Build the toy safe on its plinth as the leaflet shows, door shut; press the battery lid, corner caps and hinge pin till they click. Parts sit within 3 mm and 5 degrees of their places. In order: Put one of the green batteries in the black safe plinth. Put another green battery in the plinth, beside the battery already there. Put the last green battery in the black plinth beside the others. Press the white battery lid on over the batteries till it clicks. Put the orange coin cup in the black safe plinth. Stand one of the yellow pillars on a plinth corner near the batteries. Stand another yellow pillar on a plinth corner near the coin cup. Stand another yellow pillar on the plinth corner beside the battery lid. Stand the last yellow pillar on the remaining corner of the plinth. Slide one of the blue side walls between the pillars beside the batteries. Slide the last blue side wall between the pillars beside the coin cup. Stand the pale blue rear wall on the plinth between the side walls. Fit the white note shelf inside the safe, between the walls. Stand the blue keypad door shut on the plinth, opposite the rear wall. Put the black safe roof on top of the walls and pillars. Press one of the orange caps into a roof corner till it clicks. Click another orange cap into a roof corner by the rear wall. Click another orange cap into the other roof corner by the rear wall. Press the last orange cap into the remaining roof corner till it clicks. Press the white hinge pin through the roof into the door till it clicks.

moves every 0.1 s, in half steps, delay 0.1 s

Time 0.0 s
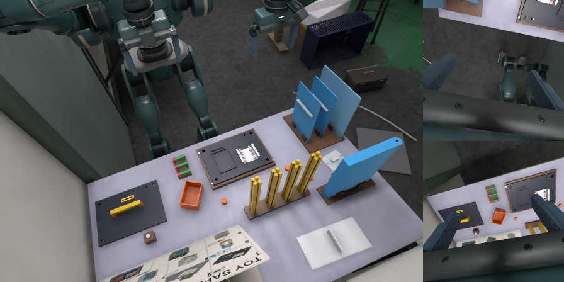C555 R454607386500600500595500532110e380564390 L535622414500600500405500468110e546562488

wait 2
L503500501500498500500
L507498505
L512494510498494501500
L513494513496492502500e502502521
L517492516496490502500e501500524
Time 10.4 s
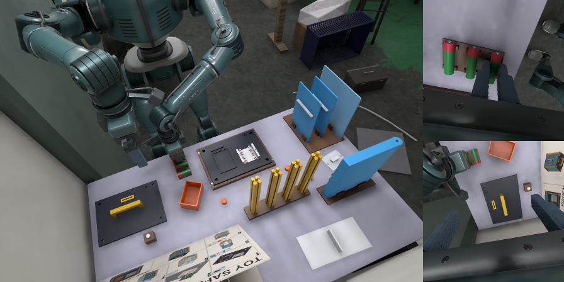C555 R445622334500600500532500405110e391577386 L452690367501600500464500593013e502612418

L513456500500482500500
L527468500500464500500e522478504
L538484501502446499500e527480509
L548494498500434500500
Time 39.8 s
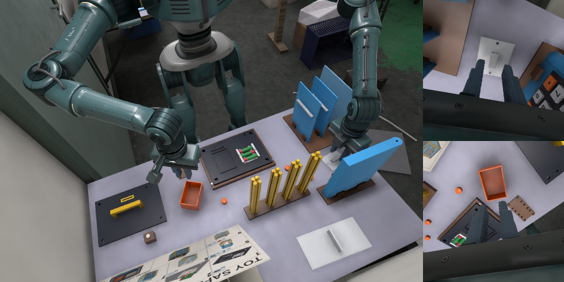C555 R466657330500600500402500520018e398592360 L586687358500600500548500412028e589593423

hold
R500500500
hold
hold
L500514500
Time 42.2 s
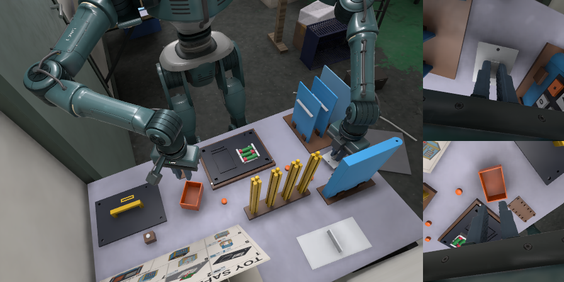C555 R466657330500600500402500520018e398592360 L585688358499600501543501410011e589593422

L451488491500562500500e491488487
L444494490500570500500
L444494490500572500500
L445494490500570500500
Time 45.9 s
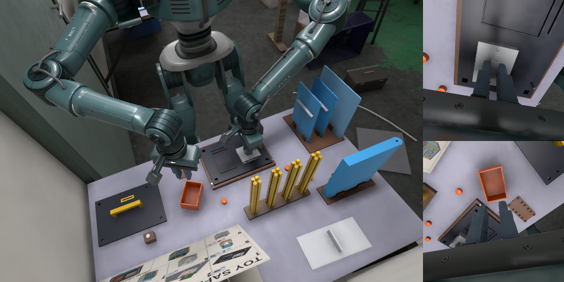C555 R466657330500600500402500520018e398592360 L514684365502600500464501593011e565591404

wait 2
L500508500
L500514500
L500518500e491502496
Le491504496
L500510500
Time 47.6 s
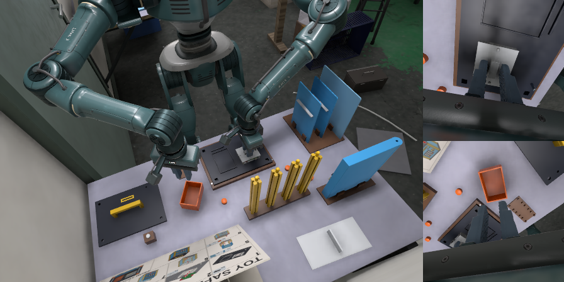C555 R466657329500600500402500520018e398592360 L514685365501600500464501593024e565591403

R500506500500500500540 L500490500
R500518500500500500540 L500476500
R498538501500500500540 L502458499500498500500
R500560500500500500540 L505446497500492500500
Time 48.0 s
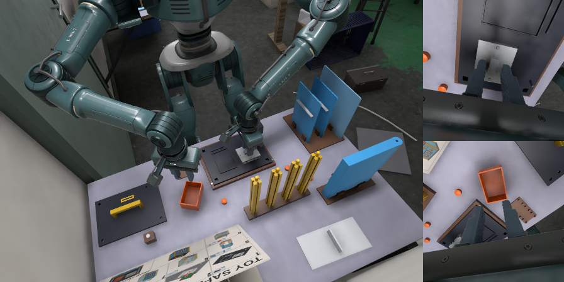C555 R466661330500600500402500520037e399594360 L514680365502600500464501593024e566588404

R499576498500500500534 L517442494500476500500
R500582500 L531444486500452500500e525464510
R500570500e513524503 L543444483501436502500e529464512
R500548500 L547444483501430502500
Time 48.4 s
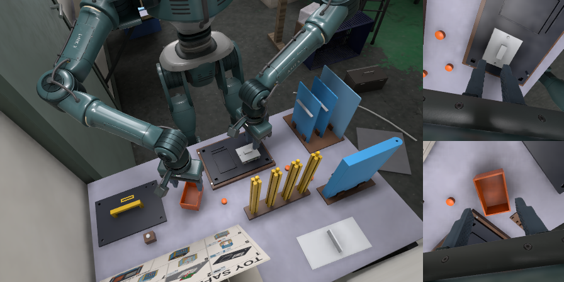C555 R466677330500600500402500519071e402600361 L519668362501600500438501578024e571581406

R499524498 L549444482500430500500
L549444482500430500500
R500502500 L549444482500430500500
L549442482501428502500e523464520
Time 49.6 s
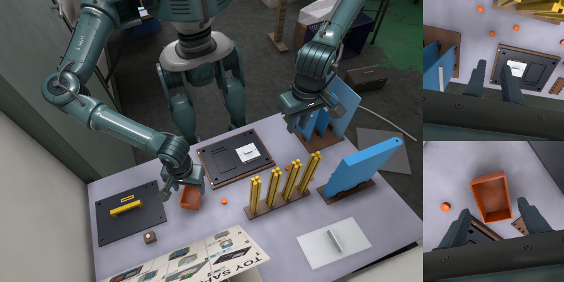C555 R466680330500600500402500519071e402601361 L544642353500600500406500465024e583568415

hold
hold
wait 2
R500510500500498500500
R500522500
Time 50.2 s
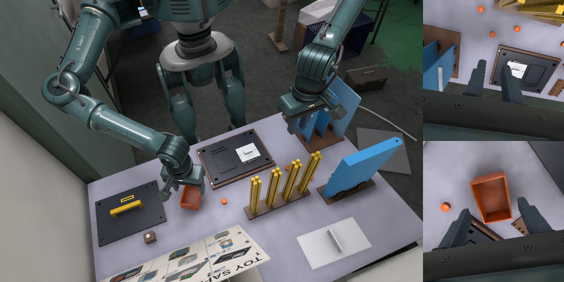C555 R466681329500600500402500519071e402602361 L544642353500600500407500465024e583568415

R500534500
R500540500
R500538500
R500528500
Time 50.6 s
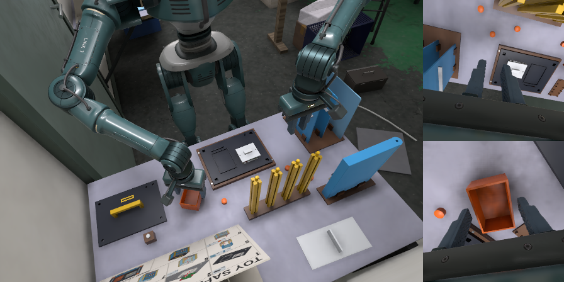C555 R466688329500600500402500519071e404605362 L544642353500600500406500465024e583568415

R500516500
hold
R500500500
R500498500500500500474
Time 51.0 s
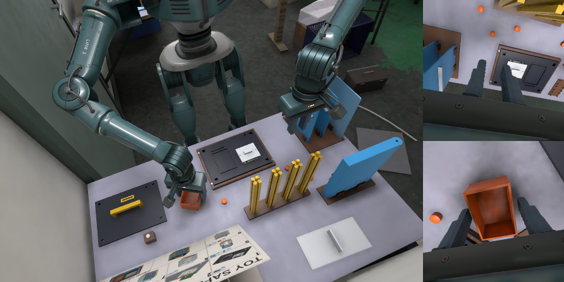C555 R466690330500600500402500518071e405606362 L544642353500600500406500465024e583568415

hold
hold
hold
hold
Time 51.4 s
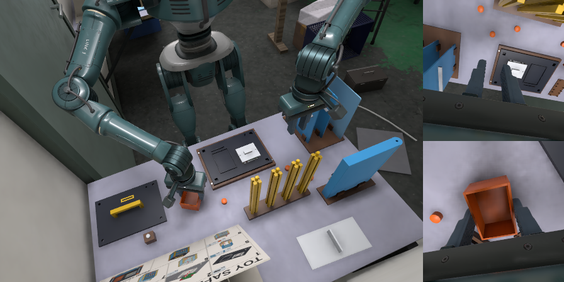C555 R466690329500600500402500518055e405606362 L544642353500600500406500465024e583568415

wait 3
R500486500
R501470502
R504460504500496500500
R512462514500492500500
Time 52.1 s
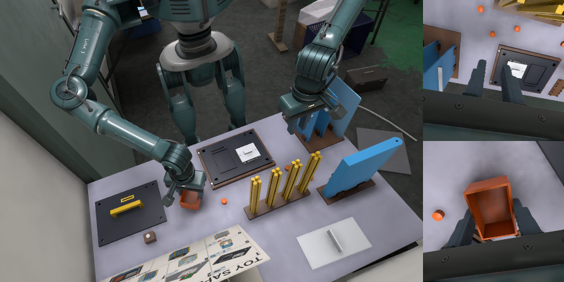C555 R466686330500600500402500518055e404604361 L544642353500600500406500465024e583568415

R526472529500484500500
R542484548500476500500
R559490567500466500500
R568490577501460502500
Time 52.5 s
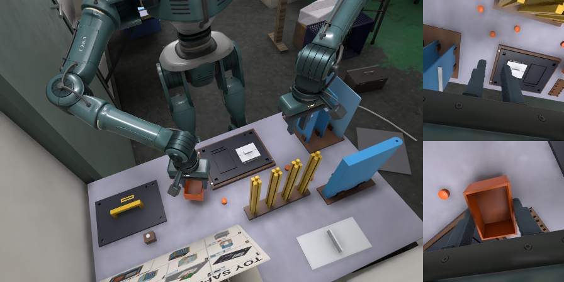C555 R473681337500600500400500505055e406603360 L544642353500600500406500465024e583568415

R570490581501458502500
R571492578502458499500
R561494568502464499500e548500493
R548500554500472500500
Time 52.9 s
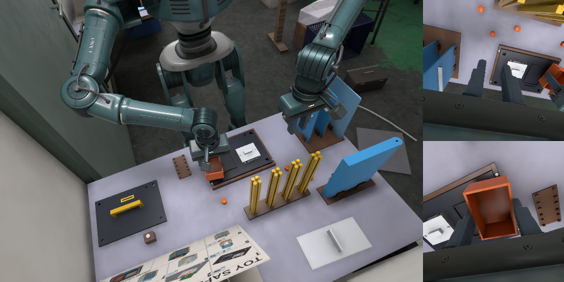C555 R487679354500600500403500475055e417604359 L544642353500600500406500465024e583568415

R530508532500482500500
R513516516
R504512504502498499500
R501506502
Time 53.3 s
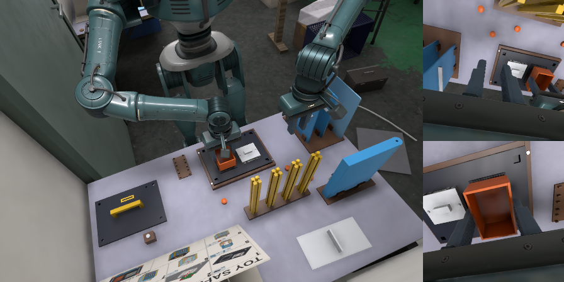C555 R493681360499600500407500464055e421605359 L544642353500600500406500465024e583568415

hold
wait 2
R500500500
R500502500500498500500
R500508500
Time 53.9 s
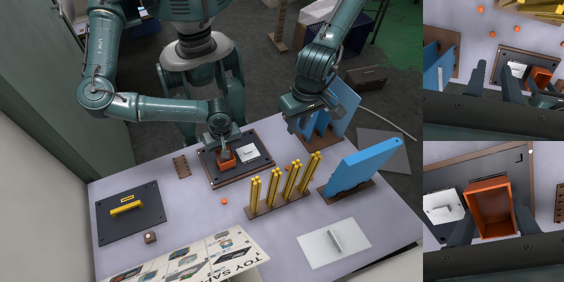C555 R493681360500600501407500463055e421606359 L544642353500600500406500465024e583568415

R500512500
R500514500
R500512500
R500510500
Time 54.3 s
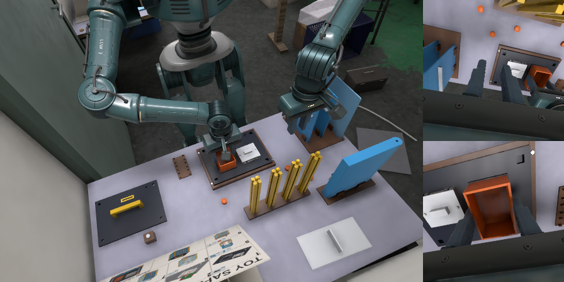C555 R493683360500600500407500463055e421606360 L544642353500600500406500465024e583568415

R498510501502500499500 L501502497
L501502497
hold
hold
R498504501
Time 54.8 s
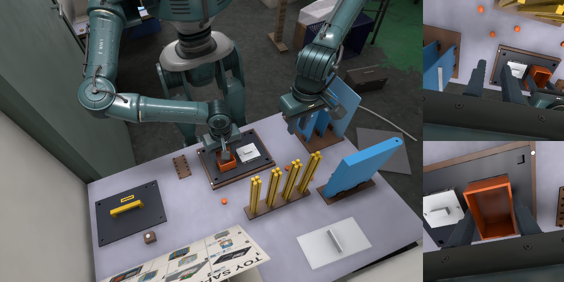C555 R493683360501600499407500463055e421606360 L544642353500600500406500465024e583568415

R498498501
R498492501
R500488500
R500490500
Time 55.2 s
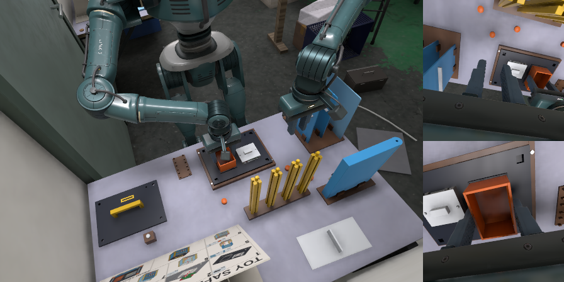C555 R493682360501600501407501463055e420606359 L544642353500600500406500465024e583568415

hold
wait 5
R501500502
R501504502498500501500
R501512502
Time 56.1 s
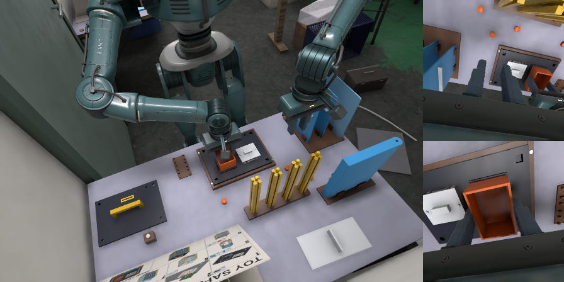C555 R493682360500600500407500463055e421606359 L544642353500600500406500465024e583568415

R500520500
R500516500
hold
hold
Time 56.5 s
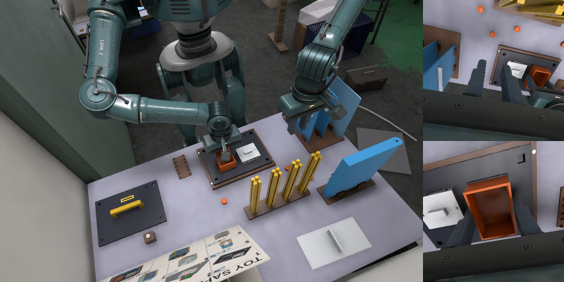C555 R493684360500600500407500463055e421607360 L544642353500600500406500465024e583568415

hold
hold
R500500500500500500511
hold
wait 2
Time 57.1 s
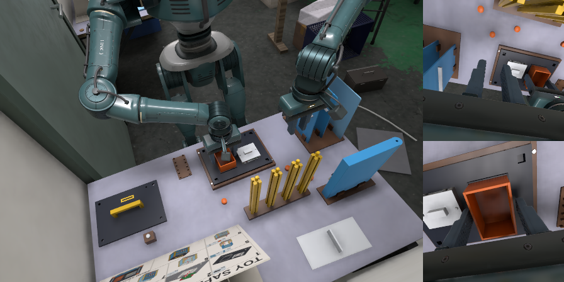C555 R493685360500600500407500463066e421607360 L544642353500600500406500465024e583568415

R502492499 L502498495500500500510
R502476499 L506492486e493494495
R500458500 L511484468e482490487
R500442500 L518474446
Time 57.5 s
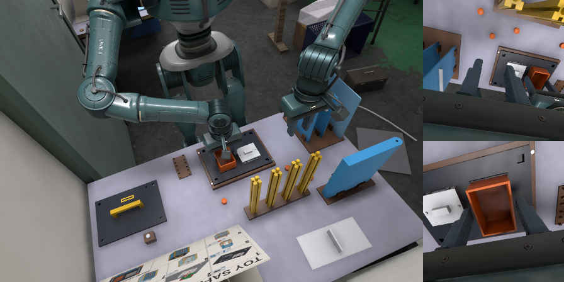C555 R493680360500600500407500463066e421605359 L546640350500600500406500465034e581567413

R501438488 L524468432
R503444470 L526464427
R505444448 L522470433
R508434431 L517480449
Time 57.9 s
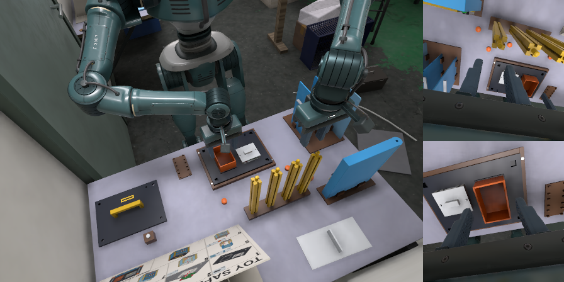C555 R494667354500600500407500463066e420599357 L551633335500600501406500465034e572568406

R507426420 L511494468
R509424417500502500500 L507508483
R509424417 L504512494
R509424417 L501508497
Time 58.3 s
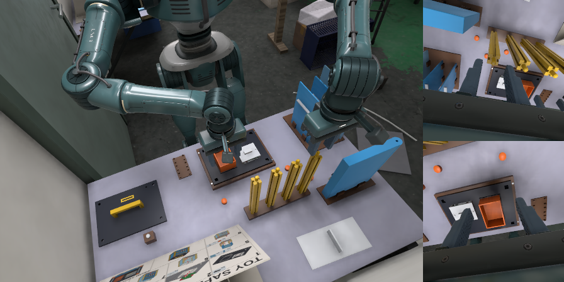C555 R495652337500600500407500464066e423591355 L552634331500600501406500465034e567570404

R508434427
R506450441
R504474460
R502498477
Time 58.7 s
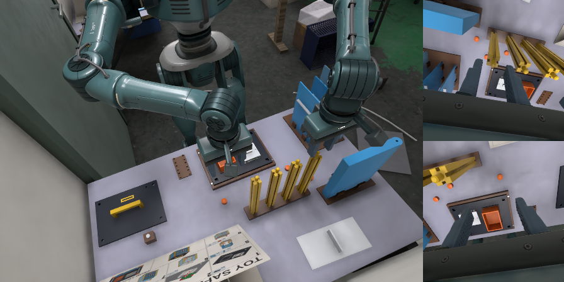C555 R497641325500600500407500464066e427586354 L552634331500600501406501465034e567571404

R502508490
R499508498498502501500
hold
hold
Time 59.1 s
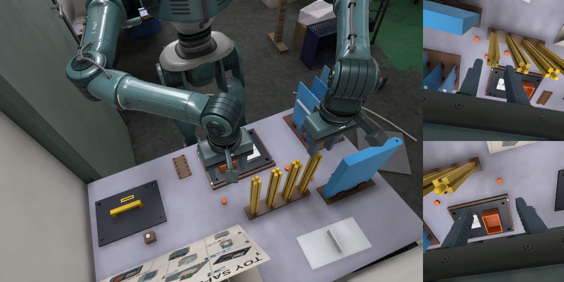C555 R497642323499600500406499465066e429585354 L552634331500600500406501465034e567571404

hold
hold
L500516500
L500532500
L500550500
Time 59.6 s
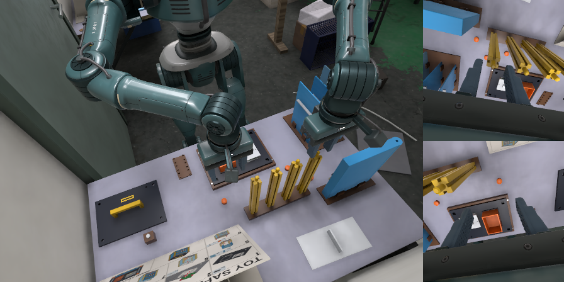C555 R497642323499600500406499465066e429585354 L552637331500600500406500465034e567572403

L500556500e495520498
Re502496499 L500552500e494522496
L499540498e496520497
L500524500
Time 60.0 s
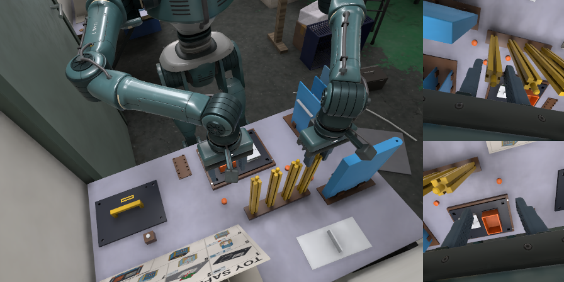C555 R497642323499600499406499465066e429585354 L552648331500600500406500465034e566577403

hold
hold
L500498500500500500466
hold
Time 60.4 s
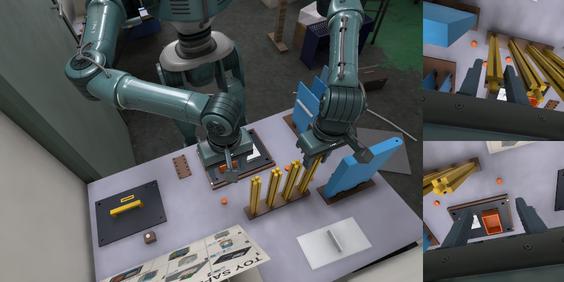C555 R497642323499600500406499465066e429585354 L552649331500600501406501465029e566578403

hold
hold
hold
hold
L500484500
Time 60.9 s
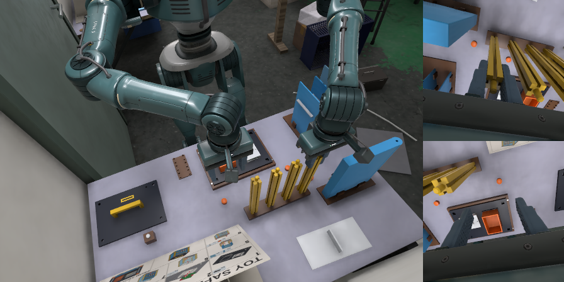C555 R497642323499600500406499465066e429585354 L552649331500600501406501465020e566578403

L498470501
L492466511498508501500
L483474529500520500500
L472480555500542500500
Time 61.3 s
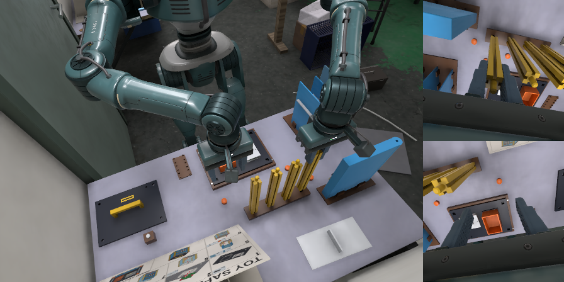C555 R497642323499600500406499465066e429585354 L551643333500600500404500471020e570574405

L456486576500560500500e552466536
L447488590500570500500
L444490593502574499500
L444490593503574501500
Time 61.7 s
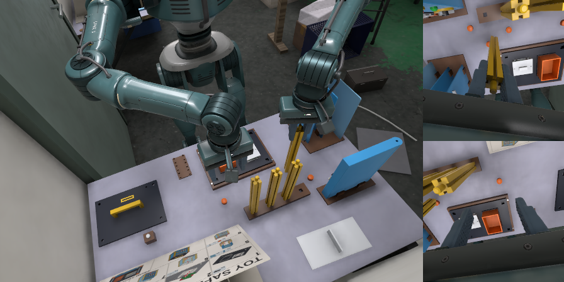C555 R497642323499600500406499465066e429585354 L540640351501600499402501518020e580568412

L444490593503574501500
L445490595503574501500e520482521
L446488592502574499500e513480516
L446488592502572499500e508484512
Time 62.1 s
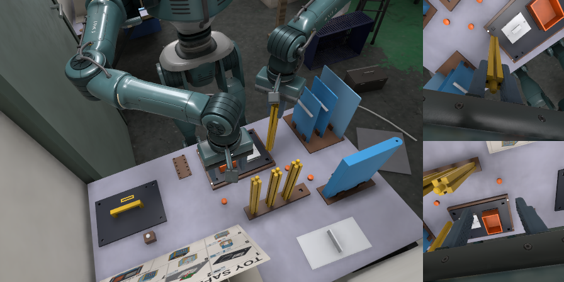C555 R497642323499600500406499465066e429585354 L530638368500600500420500561020e584565416

L447492590502570499500e503490505
L455502575503560501500e500496500
L465514556501546502500
L479526533501526502500
